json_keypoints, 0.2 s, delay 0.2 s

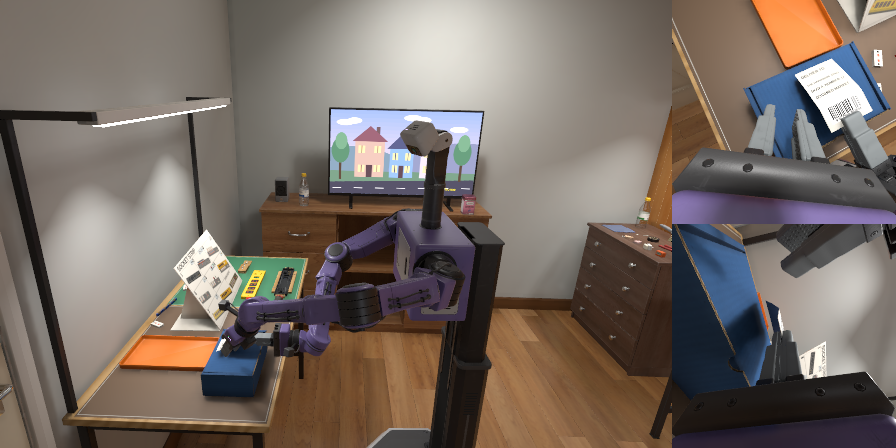R 615 76 904, 100 -4 1, -1 0 100, 0. L 664 167 933, 47 -35 -81, -61 -80 -1, 25. Base. Camera 380 1210 1687, -2 -95 -32, -100 2 2
{"right": {"points": [495.2, 81.0, 903.4, 615.1, 76.2, 893.9, 615.0, 76.2, 914.1]}, "left": {"points": [607.7, 209.1, 1031.0, 650.3, 149.7, 933.3, 677.3, 185.2, 933.7]}, "base": [0.0, 0.0, 0.000]}

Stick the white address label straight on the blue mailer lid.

{"right": {"points": [493.2, 84.9, 902.0, 613.1, 79.3, 891.8, 613.0, 79.3, 913.3]}, "left": {"points": [607.6, 208.5, 1027.0, 650.2, 149.0, 929.3, 677.3, 184.4, 929.7]}}
